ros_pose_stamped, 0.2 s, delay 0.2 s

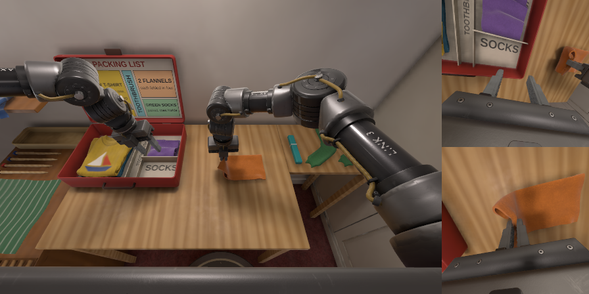R 539 -11 88, 7 -3 -100, 3 -100 3, 8. L 502 251 193, 5 -24 -97, 0 -97 24, 50. Base. Head 0 52. Camera 125 0 687, 62 0 -79, 0 -100 0
right_pose: {position: {x: 0.5394, y: -0.0109, z: 0.0878}, orientation: {x: 0.999, y: 0.015, z: 0.035, w: 0.016}}
right_gripper: {position: 0.0079}
left_pose: {position: {x: 0.5015, y: 0.2514, z: 0.1926}, orientation: {x: 0.992, y: 0.002, z: 0.025, w: 0.122}}
left_gripper: {position: 0.0502}
base: {forward: 0.0000, left: 0.0000, turn_left: 0.000}
head: {pan: 0.002, tilt: 0.906}

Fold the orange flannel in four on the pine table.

right_pose: {position: {x: 0.5405, y: -0.0473, z: 0.1068}, orientation: {x: 0.999, y: 0.018, z: 0.024, w: -0.039}}
right_gripper: {position: 0.0044}
left_pose: {position: {x: 0.5015, y: 0.2520, z: 0.1923}, orientation: {x: 0.992, y: 0.002, z: 0.025, w: 0.122}}
